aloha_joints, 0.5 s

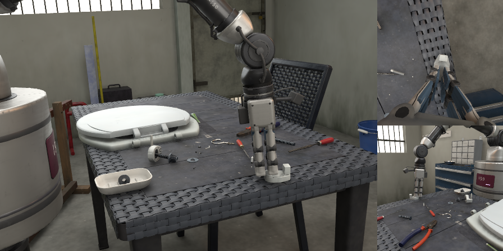R joints 17 64 74 -2 37 -170, 605 -184 34, 9 -4 -100, -44 -90 0, 11. Torso joints 20. Camera 175 -869 356, 33 90 -27, 93 -36 -5
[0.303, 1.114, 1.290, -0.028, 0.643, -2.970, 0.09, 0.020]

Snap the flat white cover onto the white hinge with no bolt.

[0.303, 1.093, 1.304, -0.027, 0.653, -2.971, 0.05, 0.020]
